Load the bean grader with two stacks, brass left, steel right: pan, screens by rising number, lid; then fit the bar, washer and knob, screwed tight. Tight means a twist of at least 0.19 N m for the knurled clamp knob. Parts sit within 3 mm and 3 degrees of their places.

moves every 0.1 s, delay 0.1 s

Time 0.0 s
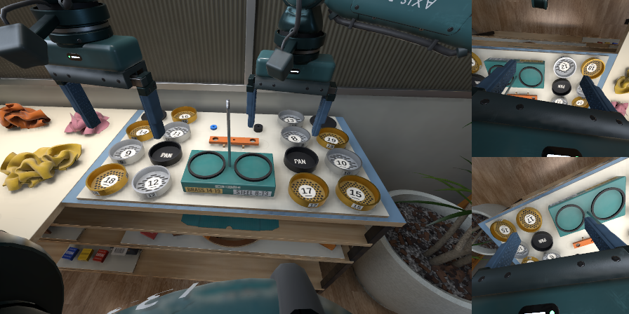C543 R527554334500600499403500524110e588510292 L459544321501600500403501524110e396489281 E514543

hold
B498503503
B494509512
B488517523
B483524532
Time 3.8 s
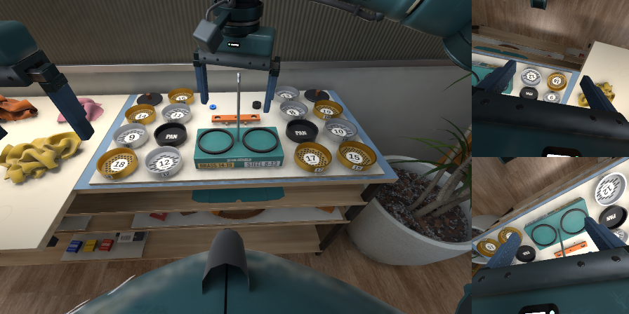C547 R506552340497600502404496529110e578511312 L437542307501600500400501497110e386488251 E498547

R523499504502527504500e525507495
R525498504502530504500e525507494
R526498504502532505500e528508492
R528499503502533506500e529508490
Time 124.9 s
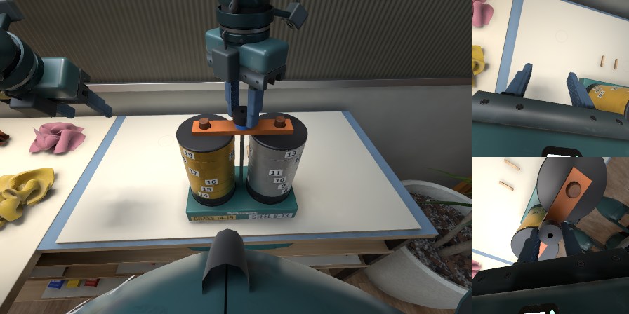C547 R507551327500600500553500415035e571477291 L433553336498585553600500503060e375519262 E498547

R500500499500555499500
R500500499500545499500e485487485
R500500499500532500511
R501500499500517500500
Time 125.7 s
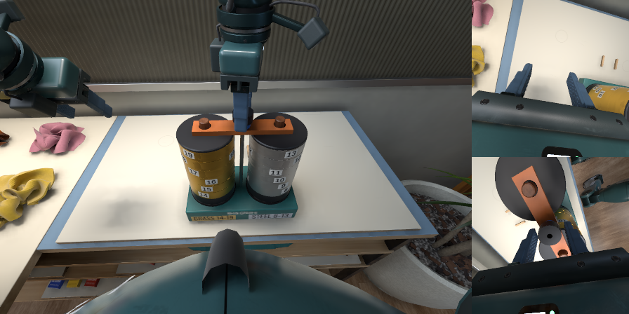C547 R507551327500600500484500401046e565471285 L433553336498585553600500503060e375519262 E498547

hold
R500500500500475500500
R500500501500451500500
R500500501500442500500
R500500501500441500500
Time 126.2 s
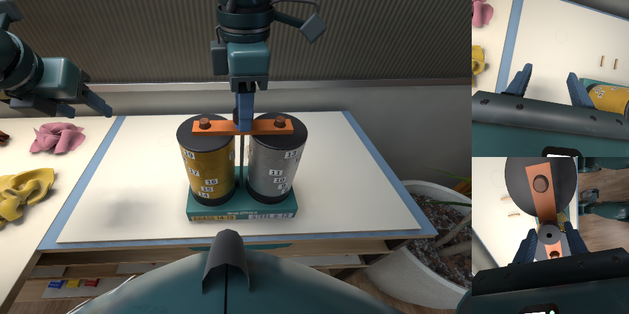C547 R507551327500600500530500405046e569476290 L433553336498585553600500503060e375519262 E498547

R500500500500441500500
R500500500500441500500e510515513
R500500500499441499500
R500500500499441499500
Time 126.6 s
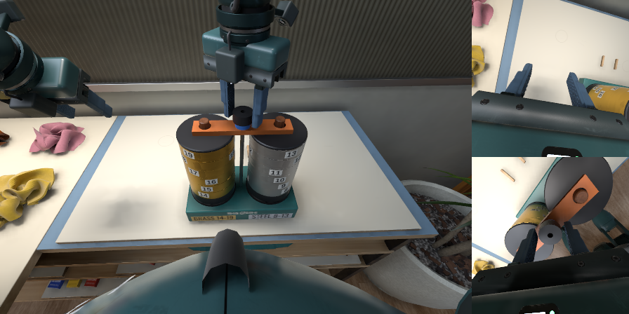C547 R507551327500600500593500464046e574483296 L433553336498585553600500503060e375519262 E498547

R500500500500441500500
R500500500500442500500e507514510
R500500500499442500500
R500500500499441500500
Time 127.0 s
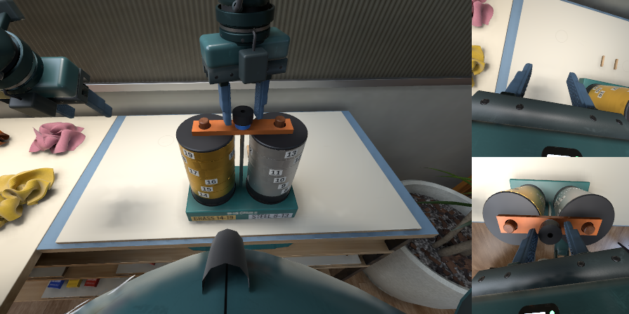C547 R507551327501600500587499549046e577490302 L433553336498585553600500503060e375519262 E498547

R500500501500441500500e504515509
R500500500500441500500
R499500500499441499500
R500501500499441499500e501513508
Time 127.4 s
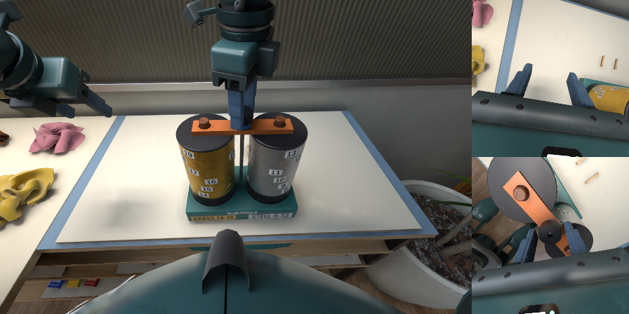C547 R507550327500600500517500599046e579497306 L433553336498585553600500503060e375519262 E498547

R500500500499441500500
R500500500500441500500
R500501500500441499500
R500500500499441499500e500511505
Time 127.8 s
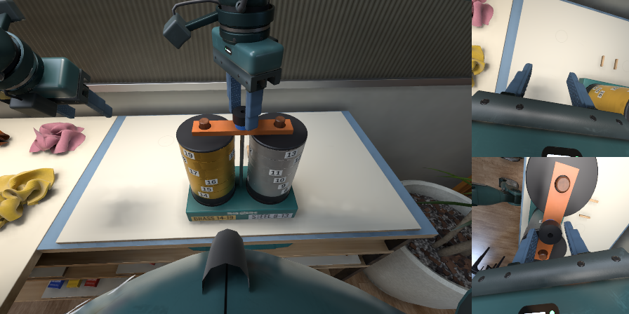C547 R507551327500600500434500575046e579503309 L433553336498585553600500503060e375519262 E498547

R500500500499441500500
R500500500500441500500
R500500500500441499500e499509504
R500500500499441499500
